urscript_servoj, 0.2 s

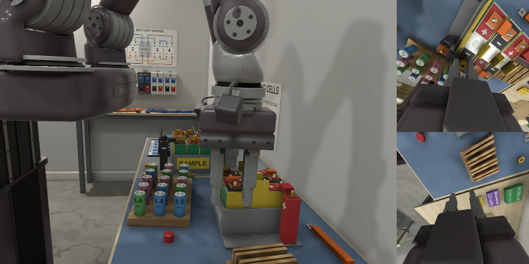R joints 16 13 46 108 0 13 -100, 336 -269 179, 0 0 -100, 100 -10 0, 32. L joints -28 32 38 93 1 17 53, 376 18 134, 0 0 -100, 43 -90 0, 20. Torso joints 828. Base. Camera 263 -639 349, 6 98 -21, 100 -5 3
servoj([0.2801, 0.2302, 0.7959, 1.8831, -0.0053, 0.2335, -1.7465]) # right
rq_move(167) # right
servoj([-0.4933, 0.5642, 0.6580, 1.6254, 0.0116, 0.2922, 0.9294]) # left
rq_move(200) # left
set_torso([0.828])
set_base([0.000, 0.000, 0.0000])

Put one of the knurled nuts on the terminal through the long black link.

servoj([0.2799, 0.2268, 0.8072, 1.8745, -0.0059, 0.2347, -1.7456]) # right
servoj([-0.4937, 0.5786, 0.6477, 1.6281, 0.0107, 0.2882, 0.4244]) # left
rq_move(254) # left
set_torso([0.829])
